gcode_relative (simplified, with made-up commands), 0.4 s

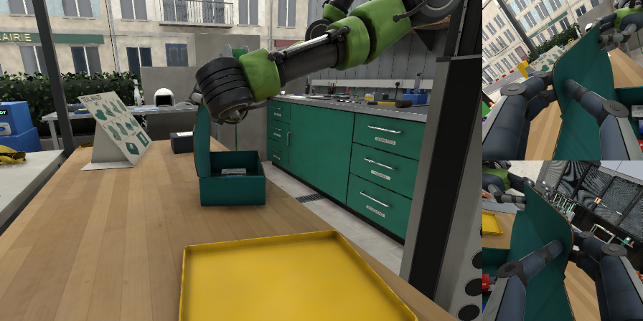R 628 -113 268, 51 86 4, 70 -45 55, 0, tips 0 -8 144, 12 9 147, -12 5 146. L 628 89 268, 51 -86 4, -70 -44 -56, 0, tips 0 9 144, 12 -8 147, -12 -5 146. Base. Camera 542 750 316, 0 -96 -29, -100 1 -2

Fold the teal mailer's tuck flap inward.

T1 G91 G1 X-6.7 Y-0.2 Z-6.9 A-4.3 B-15.3 C3.8 S0.0
T2 G91 G1 X-5.9 Y0.2 Z-7.3 A4.3 B-15.0 C-4.1 S0.0
T2 M100 (index) 0.0 0.9 -0.5
